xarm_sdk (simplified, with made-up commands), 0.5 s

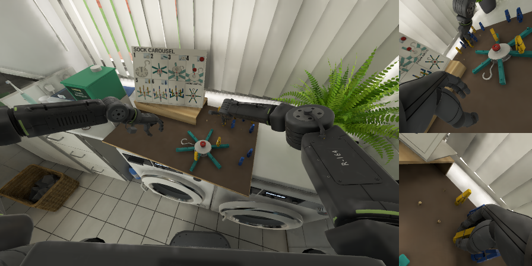R 688 -116 39, 0 -1 -100, 97 -25 1, 9, tips 13 28 105, 21 48 106, 5 50 105, -9 34 55, -18 33 50. L 525 221 124, 0 0 -100, -71 70 0, 36, tips 12 -15 104, 20 -63 105, 6 -64 105, -8 -34 55, -18 -33 50. Base. Head 2 49. Camera 133 4 583, 65 2 -76, 4 -100 0
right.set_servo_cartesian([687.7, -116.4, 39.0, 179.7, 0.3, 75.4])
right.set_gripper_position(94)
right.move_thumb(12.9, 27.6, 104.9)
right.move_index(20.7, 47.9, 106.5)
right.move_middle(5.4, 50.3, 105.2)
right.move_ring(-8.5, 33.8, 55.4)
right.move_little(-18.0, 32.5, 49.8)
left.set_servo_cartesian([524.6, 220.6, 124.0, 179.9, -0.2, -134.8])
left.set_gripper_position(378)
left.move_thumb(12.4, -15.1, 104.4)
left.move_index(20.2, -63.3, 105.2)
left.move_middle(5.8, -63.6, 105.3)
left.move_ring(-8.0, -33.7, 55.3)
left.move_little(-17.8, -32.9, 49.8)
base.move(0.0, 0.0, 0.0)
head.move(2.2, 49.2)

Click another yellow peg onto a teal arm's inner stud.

right.set_servo_cartesian([687.7, -116.5, 38.7, 179.7, 0.3, 75.4])
right.set_gripper_position(0)
right.move_thumb(14.6, 43.8, 99.0)
right.move_index(18.0, 38.2, 102.7)
right.move_middle(4.5, 44.6, 102.3)
right.move_ring(-8.5, 33.8, 53.4)
right.move_little(-17.0, 32.5, 47.8)
left.set_servo_cartesian([524.8, 220.8, 123.8, 179.9, -0.2, -134.8])
left.set_gripper_position(372)
left.move_thumb(12.5, -15.2, 104.4)
left.move_middle(5.8, -63.3, 105.2)
left.move_ring(-8.0, -33.7, 55.0)
left.move_little(-17.5, -33.3, 48.9)
base.move(0.1, 0.2, 0.0)
